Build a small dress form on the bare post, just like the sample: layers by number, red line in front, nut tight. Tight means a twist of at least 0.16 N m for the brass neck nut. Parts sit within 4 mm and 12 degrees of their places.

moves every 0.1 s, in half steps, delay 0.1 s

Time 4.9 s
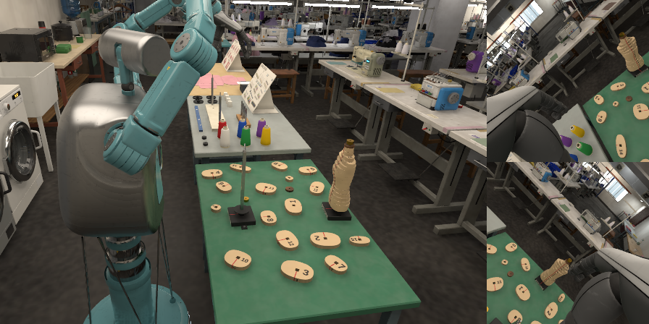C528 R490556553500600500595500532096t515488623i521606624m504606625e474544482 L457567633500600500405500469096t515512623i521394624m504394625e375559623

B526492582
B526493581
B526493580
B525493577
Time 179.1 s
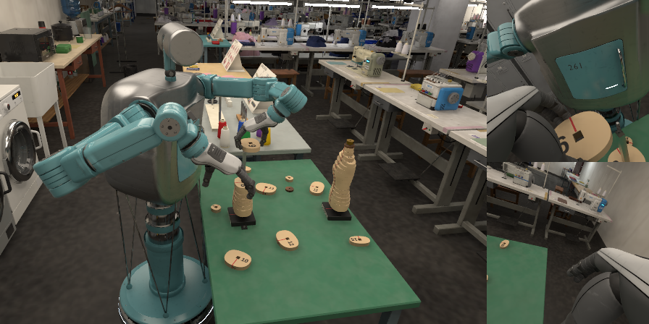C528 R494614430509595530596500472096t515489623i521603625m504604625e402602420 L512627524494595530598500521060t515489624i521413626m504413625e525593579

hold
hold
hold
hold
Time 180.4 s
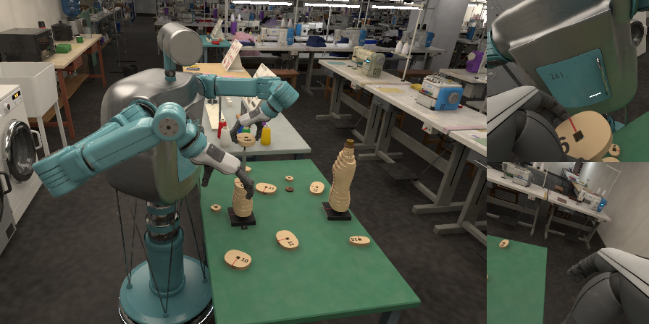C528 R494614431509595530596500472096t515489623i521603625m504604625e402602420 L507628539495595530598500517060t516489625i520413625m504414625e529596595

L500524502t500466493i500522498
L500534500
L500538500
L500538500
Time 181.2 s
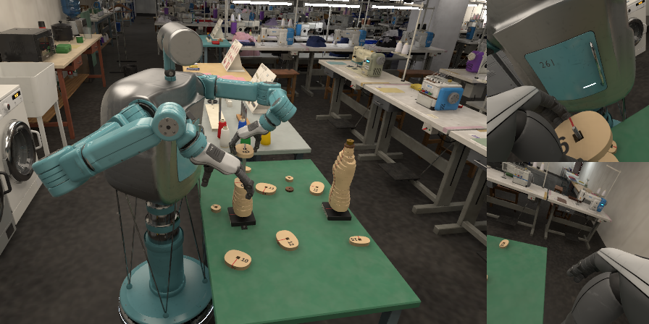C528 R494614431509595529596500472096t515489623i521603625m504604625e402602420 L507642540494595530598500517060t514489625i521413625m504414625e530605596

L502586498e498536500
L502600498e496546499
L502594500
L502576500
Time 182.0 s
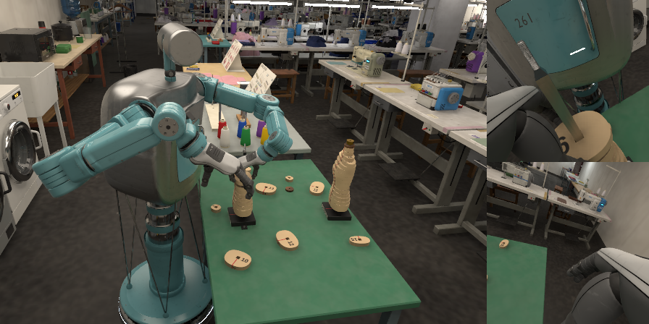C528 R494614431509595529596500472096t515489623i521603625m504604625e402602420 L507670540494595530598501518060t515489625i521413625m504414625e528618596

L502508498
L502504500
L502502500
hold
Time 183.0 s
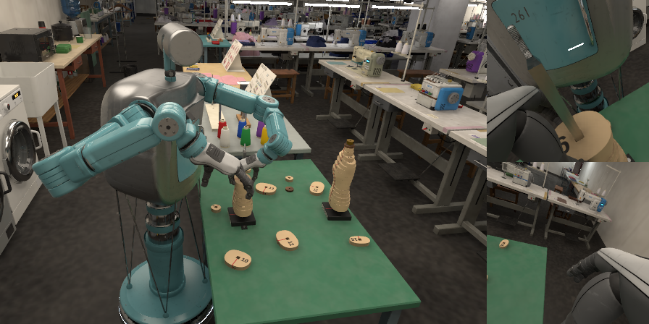C528 R494614431509595529596500472096t515489623i521603625m504604625e402602420 L507672540494595530598500518064t516491625i521411625m504412625e528619595

L500500500t499502500i500498500m500498500
Lt500510500i500492500m500492500
Lt500513500i500490501m500488500
Lt500510500i500491500m500492500
Li500498500m500498500
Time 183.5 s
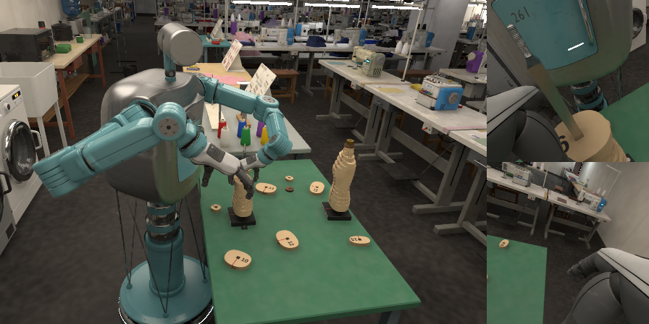C528 R494614431509595529596500472096t515489623i521603625m504604625e402602420 L507672540494595530598500517085t515502625i521401626m504402626e528619595

L501490494t500505500i500496499m500496500
L502476484i500498500m500497500
L506462469
L510456451
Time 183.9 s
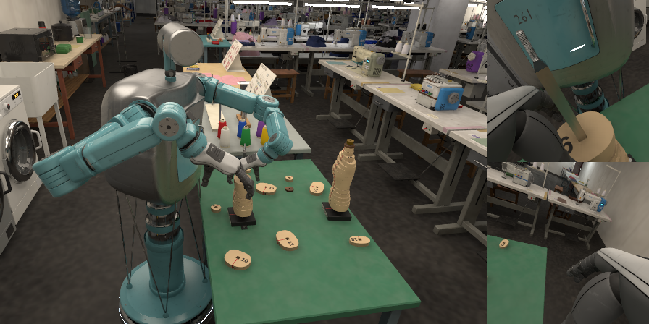C528 R494614431509595529596500472096t515489623i521603625m504604625e402602420 L508669538494595530598500517095t515508624i521397625m504398626e528617592

L513450445500496500500i500501500e491466446
L514446453500486500500
L514442470500478498500
L512442485500470500500
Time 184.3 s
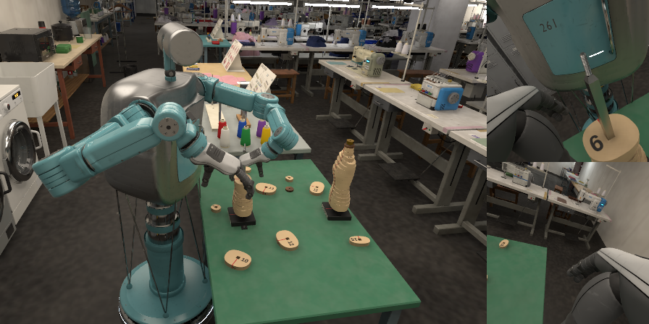C528 R494614430509595529596500472096t515489623i521603625m504604625e402602420 L510658528492595530597500524095t515508624i521398625m504398626e526610585

L508444499500466500500
L505448509500466500500
L500456518500474500500
L495466524500486500500e511480542
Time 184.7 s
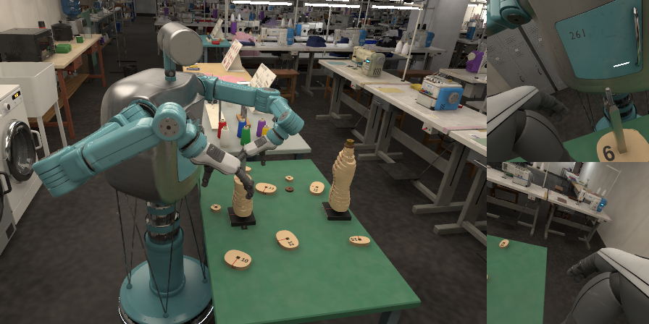C528 R494614431509595530596500472096t515489623i521603625m504604625e402602420 L511647528486595527589500545095t515508624i521398625m504398626e529606593

L494478519e507484527
hold
L498498502
hold
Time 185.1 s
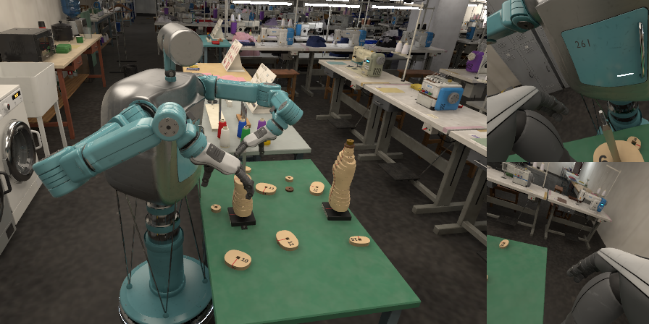C528 R494614431509595530596500472096t515489623i521603625m504604625e402602420 L510643531485595527587500549095t515508624i521398625m504398626e530604596

hold
B500499499
B503496490
L500500500 B508490475
B512482457
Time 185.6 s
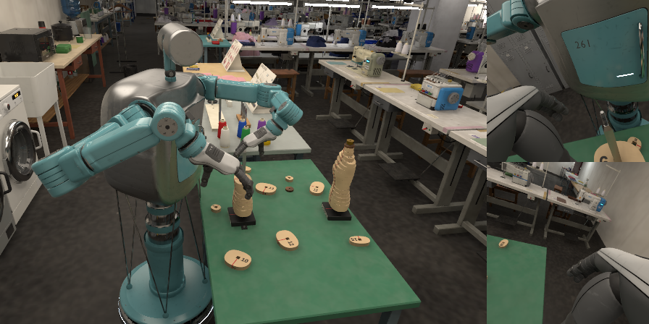C528 R492614428509595529595500470096t515489623i521603625m504604625e399602419 L510643528486595527588500547095t515508624i521398625m504398626e532604590

B516476444
B518473437
B518473437
B516475443
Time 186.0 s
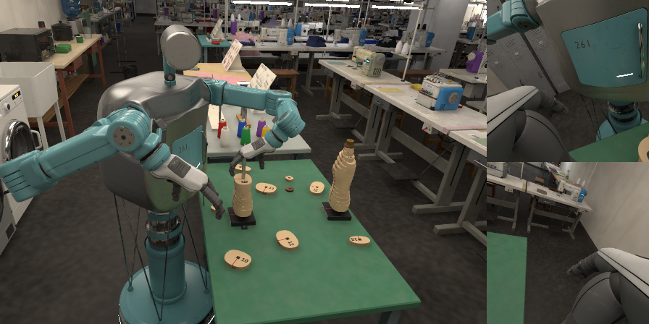C528 R473614405514595527589500454096t515489623i521603625m504604625e378602412 L508643501490595529595500531095t515508624i521398625m504398626e540604557

B513480454
B508488470
B503495487
hold
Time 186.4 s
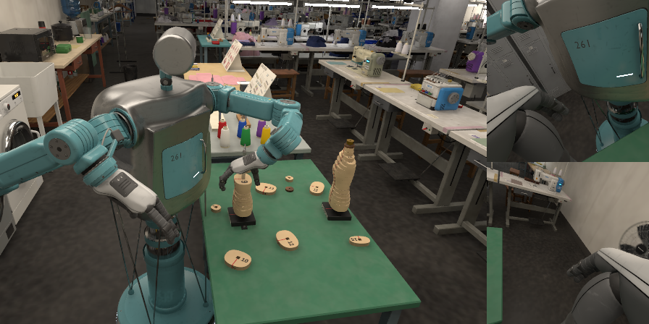C528 R456615391517595526583500444096t515489623i521603625m504604625e366602410 L503643482494595531598500519095t515508624i521398625m504398626e541604538

hold
hold
hold
hold
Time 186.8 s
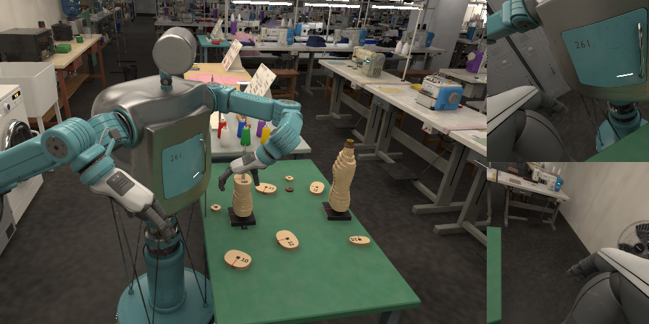C528 R457614392517595525583500444096t515489623i521603625m504604625e366602411 L503643483494595530598500519095t515508624i521398625m504398626e541604539

hold
L501522496500492500500
L499544492500482500500
L497566490500474500500
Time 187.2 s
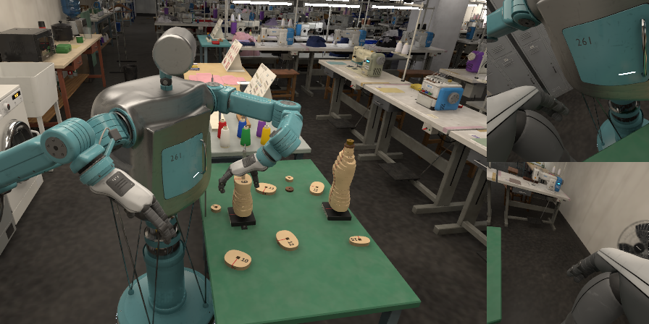C528 R457614392517595525583500444096t515489623i521603625m504604625e366602411 L503647482492595530597500525095t515508624i521398625m504398626e542606540

L494580487500468500500
L492588487500464500500e505542525
L491592489500464500500e505540527
L495594491498464500500e502544529
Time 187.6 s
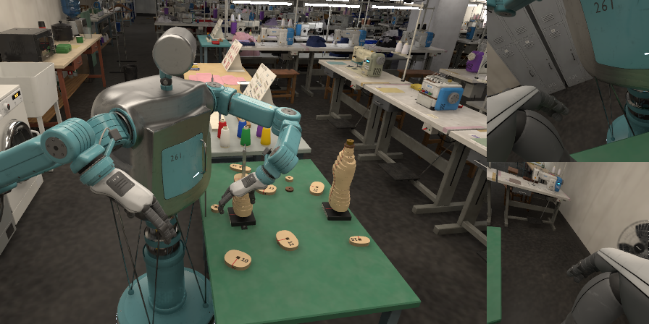C528 R457614392517595525583500444096t515489623i521603625m504604625e366602410 L501665479485595528588500548095t515508624i521398625m504398626e543615544

L499594492498462500500e500548530
L505592493498462500500e498546530
L511594495500462500500e496544530
L516594498500462500500e496544530
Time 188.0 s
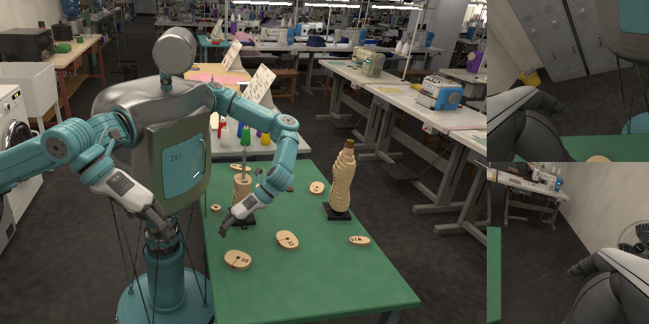C528 R457614392517595525583500444096t515489623i521603625m504604625e366602411 L501685477478595523572500570095t515508624i521398625m504398626e542625550

L520590501500464500500e494542530
L520582501498468498500
L516574502498470498500
L510560501498476500500
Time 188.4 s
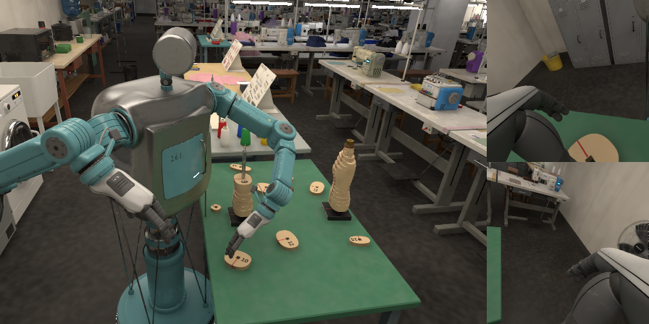C528 R457614392517595525583500444096t515489623i521603625m504604625e366602410 L505702477474595517553500585095t515508624i521398625m504398626e541633555

L506546501500482500500
L504524501500490498500
L500510500
L500500500
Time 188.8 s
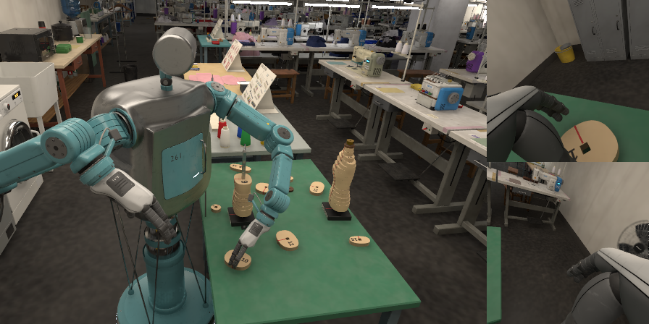C528 R457614392517595525583500444096t515489623i521603625m504604625e366602410 L506708477473595514545500589095t515508624i521398625m504398626e539636556

hold
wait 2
L500508500500502500500
L498516502
L498526502500502502500
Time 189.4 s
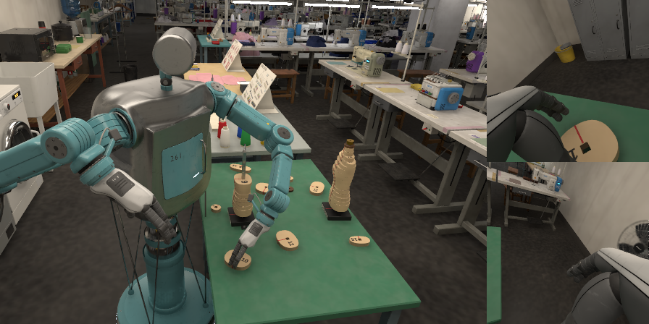C528 R457614392517595525583500444096t515489623i521603625m504604625e366602410 L506710477473595514546500589095t515508624i521398625m504398626e539637556

L498530500t500497500i500504500m500502500
L498526500t500495500i500506500m500504500
L500518500t500495500m500504500
L500510500t500499500i500501500m500500499
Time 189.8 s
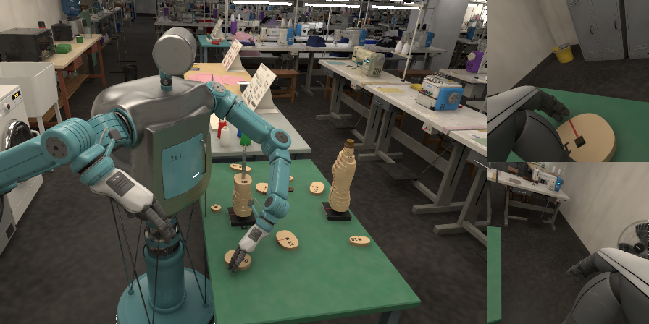C528 R457614392517595525583500444096t515489623i521603625m504604625e366602410 L505715477472595515547500588087t515504624i521403625m504400626e537641555

Lt500494501i500504501m500502500
Lt500499500i500499500m499503500
Lt500498500i500503500m499504501
Lt500498499i500503499m499506500
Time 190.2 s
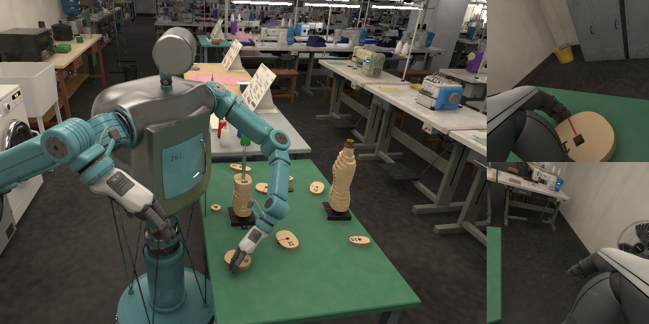C528 R457614392517595525583500444096t515489623i521603625m504604625e366602410 L505715477472595514547501588080t515501625i521407625m504403625e536641555

Lt500497500i500504500
Lt500496500i500505500m500505500
Lt500495500i500506500m500506500
hold
Lt500501500i500499500m500506501
Li500499500m500505501
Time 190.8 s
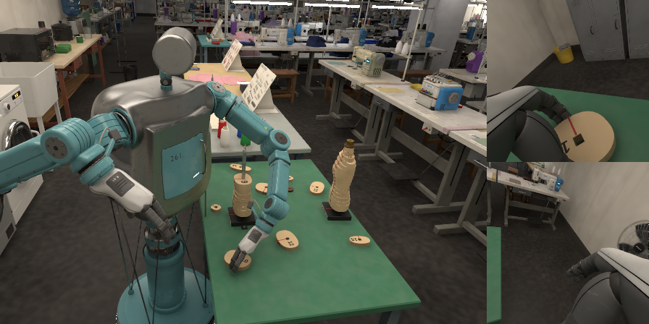C528 R457614392517595525583500444096t515489623i521603625m504604625e366602410 L505715477472595514547501588074t515499624i521410625m505409625e536641555

Lm499505500
L502504502m499505500
Lm499505500
Lt500494500i500505500m500502500
Lt501480500i500513500m500506500
